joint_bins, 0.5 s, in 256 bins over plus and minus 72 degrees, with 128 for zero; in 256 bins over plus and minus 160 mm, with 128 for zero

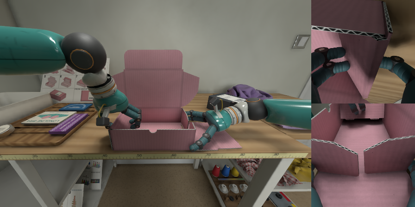R joints 51 47 -50 68 140 -61 -9, 507 -102 21, -1 94 -33, 100 2 3, 126, tips 0 -85 139, 12 81 140, -12 80 142. L joints 70 49 -64 108 56 -77 -15, 500 108 36, 34 -11 -93, 0 99 -12, 39, tips 0 26 130, 12 -33 132, -12 -27 131. Torso joints 472. Base. Head 0 22. Camera 200 0 242, 93 0 -37, 0 -100 0

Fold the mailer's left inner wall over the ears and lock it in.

128 128 128 128 128 128 128 255 128 116 118 128 146 118 128 143 119 131 120 119 122 119 117 130 69 128 127 128 128 131 127 128 128 127 128 128 128 128 128 128
